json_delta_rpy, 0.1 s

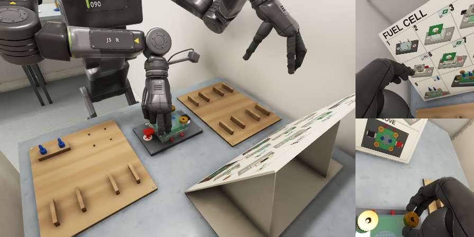R 518 -33 61, 0 0 -100, 87 -49 0, 22, tips 16 27 124, 24 64 126, 6 65 126, -10 43 56, -22 42 51. L 618 225 235, 0 -1 -100, -94 -33 0, 96, tips 15 12 123, 21 -106 124, 4 -106 125, -13 -107 122, -28 -105 102. Base. Camera 889 -249 446, -63 45 -64, 56 83 3

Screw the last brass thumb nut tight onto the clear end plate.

{"right": {"position": {"x": -1.0, "y": 0.1, "z": 0.1}, "rotation": {"roll": -0.1, "pitch": 0.0, "yaw": 12.1}, "grip": 0.29, "middle": {"middle_x": 0.0, "middle_y": -0.4, "middle_z": -0.9}}}
